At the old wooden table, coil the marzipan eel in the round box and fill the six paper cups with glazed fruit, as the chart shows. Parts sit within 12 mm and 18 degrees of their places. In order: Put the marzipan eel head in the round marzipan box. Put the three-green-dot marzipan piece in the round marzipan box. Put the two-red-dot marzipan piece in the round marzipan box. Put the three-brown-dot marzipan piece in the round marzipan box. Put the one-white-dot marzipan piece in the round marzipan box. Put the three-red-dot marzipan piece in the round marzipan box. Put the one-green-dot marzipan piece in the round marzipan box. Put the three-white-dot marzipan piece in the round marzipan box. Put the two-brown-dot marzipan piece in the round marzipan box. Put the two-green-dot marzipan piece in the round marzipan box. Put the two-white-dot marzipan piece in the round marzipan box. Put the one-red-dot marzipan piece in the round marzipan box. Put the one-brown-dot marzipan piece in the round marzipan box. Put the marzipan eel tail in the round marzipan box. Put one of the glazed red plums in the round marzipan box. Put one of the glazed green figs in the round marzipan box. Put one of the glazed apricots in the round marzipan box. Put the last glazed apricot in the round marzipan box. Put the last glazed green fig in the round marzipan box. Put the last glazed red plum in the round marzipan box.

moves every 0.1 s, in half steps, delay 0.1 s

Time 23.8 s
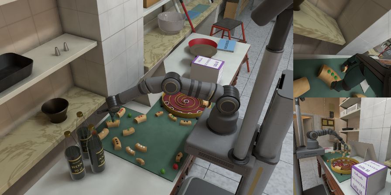C538 R451744519500600500487500599030t513510605i513569606m505537562e528663486

R501508504
R500520507501502502500
R500532507
R501538504
R500540503
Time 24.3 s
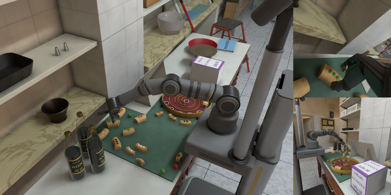C538 R451748520500600500488500599030t513510605i513569606m505537562e527665486

R501536502t500503500i500498500
R501526502t500505500i500496500
R501516502i500495500
Rt500504500i500495500
R501502502t500499500i500494500
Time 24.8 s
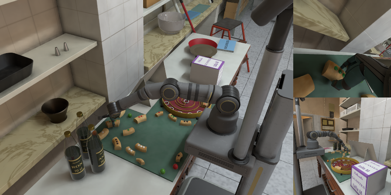C538 R451755520500600500488499599024t513514605i513564606m505537562e526672486

Ri500494500
R501500502t499503499i500497499
Rt500510499i501494499m500500498
Rt501515498i501489498m500500497
Rt501515497i501488497
Rt501515497i501486497m500500497
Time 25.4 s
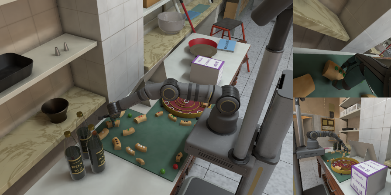C538 R451755520500600500488499599021t513516604i513561605m505537560e526672486

R501496502
R501490502m500500497
R501476502
R504462502
R512448506500504500500m500500498e507450500
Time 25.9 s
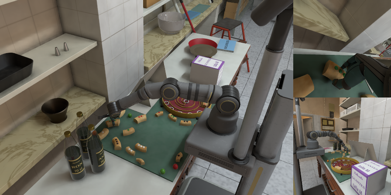C538 R451753520500600500488499599020t513516604i512561605m505537556e527669487

R527442513499508498500e513436501
R557440527499514498500
R588444542500522500500m500501498
R616454557500528500500
R632468562500532500500
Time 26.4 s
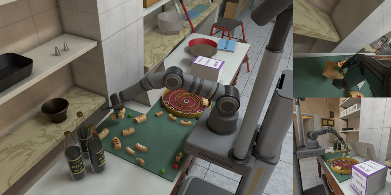C538 R462740525499600500498499600020t513516604i512561605m505537554e533649489

R639484564499534498500
R640494566499534498500
R640498566499534498500e542450514
R640500566499534498500
R640500566499536498500
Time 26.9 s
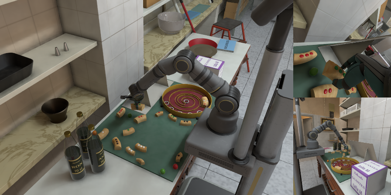C538 R493737540499600500523500597020t513516604i512561605m505538553e543635493

R640500566499536498500
R640500566500534497500
R639500564500534497500
R639500564500534500500
R639498564500534500500
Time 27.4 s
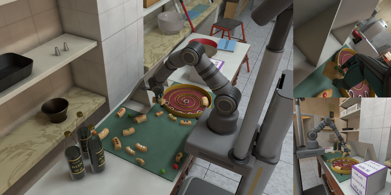C538 R525738554500600500548500587020t513516604i512561605m505538553e552629498

R639498564500534500500
R636500564500534497500e527498530
R637504566499534498500e525504534
R639508565499532498500
R639512564500532500500
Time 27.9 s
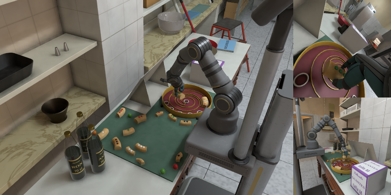C538 R556738569500600500570500572020t513516604i512561605m505538553e559629506

R636518564502532499500
R631520560502532499500
R619520554502530499500
R591516540502522499500
R560512528500514500500
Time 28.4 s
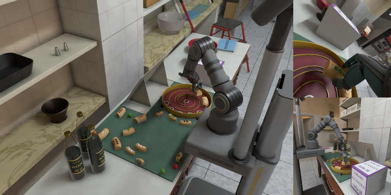C538 R586742582500600500585500552020t513517604i512561605m505538553e567635518

R528506514500506500500
R512502506
hold
hold
hold
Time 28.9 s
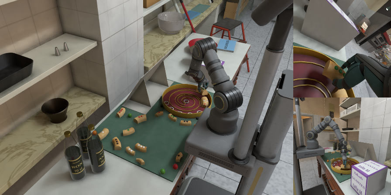C538 R591744585500600500587500549020t513516604i512561605m505538553e568636520

hold
hold
R499500498
R498500497
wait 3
R497508502502502499500
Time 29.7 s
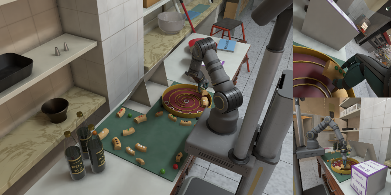C538 R591744584500600500587500549020t513516604i512561605m505538553e568636520

R496520505
R496532505502504499500
R498538501
R500536497500504500500
R502530496
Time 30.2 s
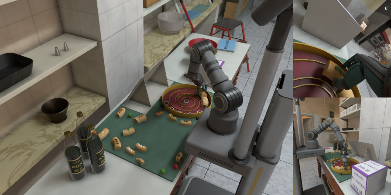C538 R591750585501600501588499547020t513516604i512561605m505538553e566640522

R502520496500504500500
R502512496500504500500t499514498i502486497
hold
R499502498
hold
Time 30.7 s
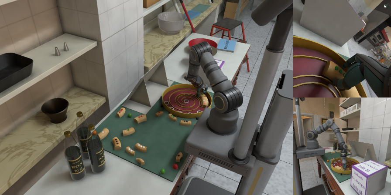C538 R591754584501600501590499544020t512517605i512561605m505538553e565643524

hold
Rt501507499i501493499
Rt500499500i500499500
Ri500501500
Rt500498500i500501500
Rt500498500i500501500
R500500500t500497500i500502500
Rt500496500i500504500m500499503
Rt500498500m500499506
Rt501499500i501501500m500499506
Rm500500505
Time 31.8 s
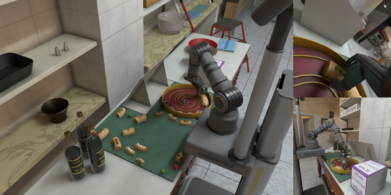C538 R591754584501600500590499544028t512511605i512567606m505537558e565643524

R500498500m500500504
R500494500
R500486500e498492494
R500472500e502482489
R493460498500498500500t500499500i499501500e503470480
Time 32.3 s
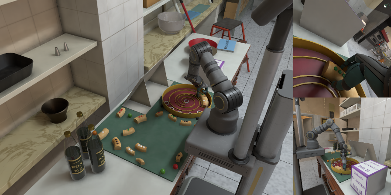C538 R591752584501600501590499544028t513511605i513567606m505537562e565642523

R483450490501494502500
R459446478501482502500i500501500
R430446462502468503500
R400454444504456502500
R382466433505448504500
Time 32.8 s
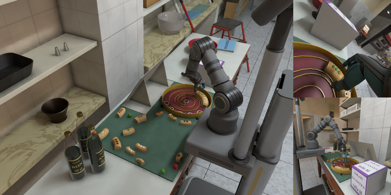C538 R580740578499600503580499559029t512511605i513568606m505537562e564631512

R370480427504442505500
R369492425505440506500e466474423
R366498425503440508500e464484427
R366500425503440508500
R367500426500440507500
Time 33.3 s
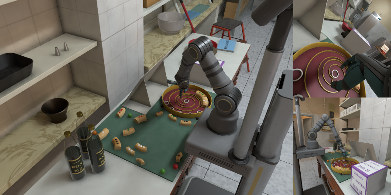C538 R549737562493600505545499589029t512511605i513568606m505537562e556625495

R368500425500440507500
R368502428501440509500
R367506426501440509500
R368512428499440508500
R365518428499440508500
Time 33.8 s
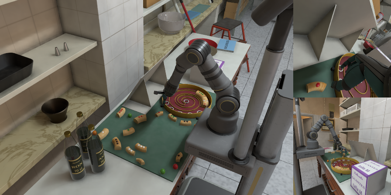C538 R519739545486599500499500600029t512511605i513568606m505537562e552625486

R370524431499442508500
R376526435499444508500
R397522447498454507500
R426516463496466505500
R456510480498480504500
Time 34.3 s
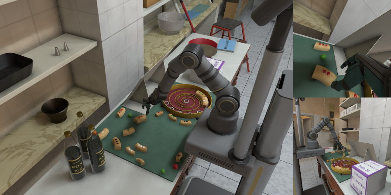C538 R494744530483598493461500592029t512511605i513568606m505537562e547630489

R480504493
hold
hold
hold
hold
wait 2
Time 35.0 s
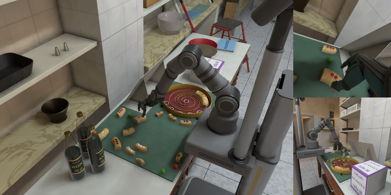C538 R491745529482598492457500590029t512511605i513568606m505537562e546631490

R502500503
hold
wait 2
R500510503
R501520504
R501532504
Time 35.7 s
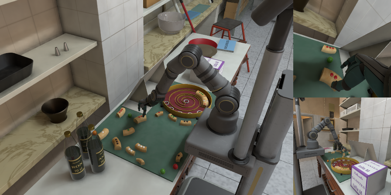C538 R491746530482598492457500590029t512511605i513568606m505537562e546632491

R501536504
R500538503
R500534503t500503500i500497500
R500526500t500505500i500495500
R500516500t500505500i500495500
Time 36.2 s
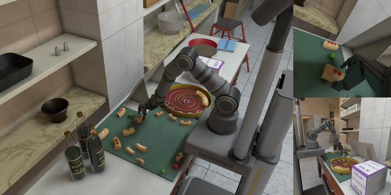C538 R491754530482598491457500590027t513512605i513566606m505537562e542638495

Rt500505500i500494500
R501502502t500505500i500494500
Rt500501500i500498500
Rt500506499i500494499m500500499
Rt501511497i501489497m500500497
Rt501514497i502486497
Rm500500497
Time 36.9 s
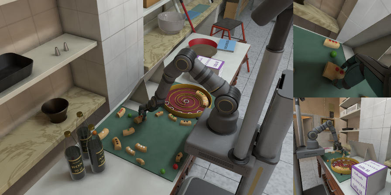C538 R491755530482598491457500590019t513516604i513560605m505537560e542638496

Rt501514497i502486497m500500497
R500496500
R500490500m500500497
R500476500
R501462502
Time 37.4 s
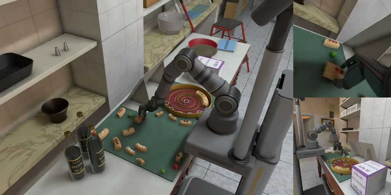C538 R491754530482598492457500590018t513517604i514560605m505537556e543637495

R510450507500504500500m500500498
R523442518500508500500
R548440539500514500500
R572444558500520500500i500486496m500501499
R597456575500526500500
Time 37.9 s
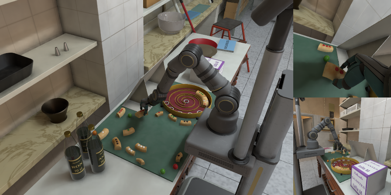C538 R497743534481598493463500593018t513517604i514560605m505537554e550628492

R609470584500530500500
R615484589499532498500
R616494591499534498500
R618498590500534500500
R617500588500532500500
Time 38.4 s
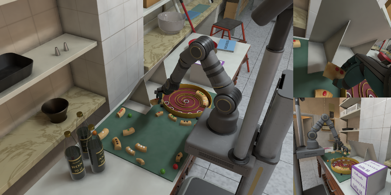C538 R522737554480598497486500599019t513517604i512559605m505538553e561624499

R617500588500532500500
R618502590500532500500
R618504590500534500500
R615508589500534500500
R615514589502534499500
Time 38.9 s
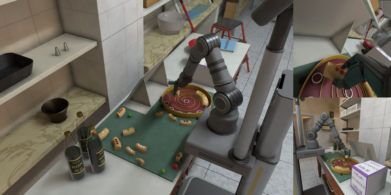C538 R548738574480598502512501599019t513517604i512559605m505538553e569626509

R614518588502532499500
R610522583502530499500
R600522576500528500500
R577518558500522500500
R550512538500514500500
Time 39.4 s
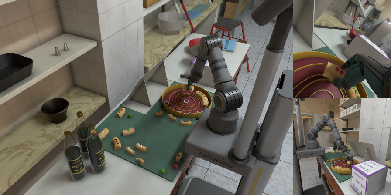C538 R573743593481598506535501594019t513517604i512559605m505538553e575633520

R524506519502508499500
hold
hold
hold
Rt500514497
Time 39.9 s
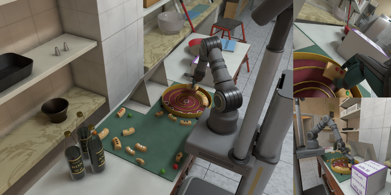C538 R577744597482598508540500592019t513517604i512559605m505538553e575635522

hold
hold
hold
R499498498
hold
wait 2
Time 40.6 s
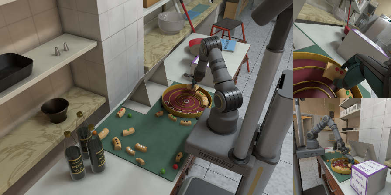C538 R577744596482598508540500592019t512517604i512559605m505538553e575635522

R498510501498502501500
R497522502
R497534502498502501500
R498538501
R502536499500504500500
R503530498500506500500
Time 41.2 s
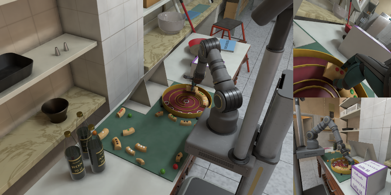C538 R577750597481598507541501591019t512517604i512559605m505538553e575639525

R503520498500506500500
R503512498
hold
R502502499500502500500
hold
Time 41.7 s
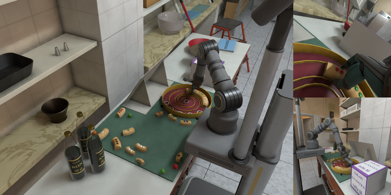C538 R578754596481598508544501590019t512517604i512559605m505538553e574642527

hold
hold
Rt500507499i501493499
Rt500501500i500499500
Rt500499500i500501500
Rt500499500i500501500
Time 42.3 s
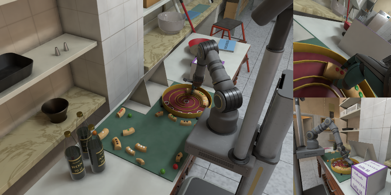C538 R578754596481598508545501590021t512516604i512561605m505538553e574642527

Rt500498500i500502500
Rt500498500i500502500
Rt501495500i501506500m500499503
Rt501496500m500499506
Rt501498500m500499506
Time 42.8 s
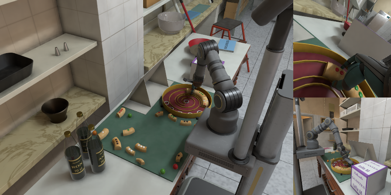C538 R578754596481598508545501590028t512511604i512567605m505537556e574642526

Ri500501500m500500505
R498498501t500501500m500500504
R498496501
R498486501
R500472500
